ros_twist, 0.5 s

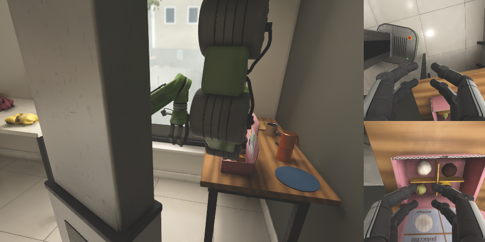R 468 -145 894, 6 -11 -99, 92 39 1, 26, tips 18 -21 146, 18 21 146, -18 21 146, -18 -21 146. L 323 82 929, 0 0 -100, 99 16 0, 23, tips 18 20 146, 18 -20 146, -18 -20 147, -18 20 147. Base. Camera -296 -334 1308, 78 51 -35, 56 -83 3

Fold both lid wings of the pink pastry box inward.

right_twist: {linear: {x: -0.002, y: 0.001, z: 0.002}, angular: {x: 0.00, y: 0.00, z: 0.00}}
right_gripper: {position: 0.026}
right_thumb: {thumb_x: 0.000, thumb_y: 0.000, thumb_z: 0.000}
right_index: {index_x: 0.000, index_y: 0.000, index_z: 0.000}
right_middle: {middle_x: 0.000, middle_y: 0.000, middle_z: 0.000}
right_ring: {ring_x: 0.000, ring_y: 0.000, ring_z: 0.000}
left_twist: {linear: {x: 0.000, y: 0.000, z: 0.000}, angular: {x: 0.00, y: 0.00, z: 0.00}}
left_gripper: {position: 0.023}
left_thumb: {thumb_x: 0.000, thumb_y: 0.000, thumb_z: 0.000}
left_index: {index_x: 0.000, index_y: 0.000, index_z: 0.000}
left_middle: {middle_x: 0.000, middle_y: 0.000, middle_z: 0.000}
left_ring: {ring_x: 0.000, ring_y: 0.000, ring_z: 0.000}
cmd_vel: {linear: {x: 0.000, y: 0.000}, angular: {z: 0.000}}
